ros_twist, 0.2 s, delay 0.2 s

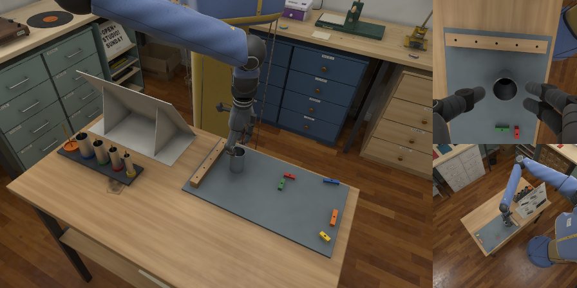R 630 -174 127, 0 0 -100, -72 69 0, 63, tips 0 -44 170, 15 42 171, -15 42 171. Base. Camera 1317 -473 853, -68 22 -70, 28 96 3

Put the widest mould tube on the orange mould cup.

twist: {linear: {x: 0.000, y: -0.001, z: -0.045}, angular: {x: 0.00, y: 0.00, z: 0.00}}
gripper: {position: 0.063}
thumb: {thumb_x: 0.000, thumb_y: 0.000, thumb_z: 0.000}
index: {index_x: 0.000, index_y: 0.000, index_z: 0.000}
middle: {middle_x: 0.000, middle_y: 0.000, middle_z: 0.000}
cmd_vel: {linear: {x: 0.000, y: 0.000}, angular: {z: 0.00}}
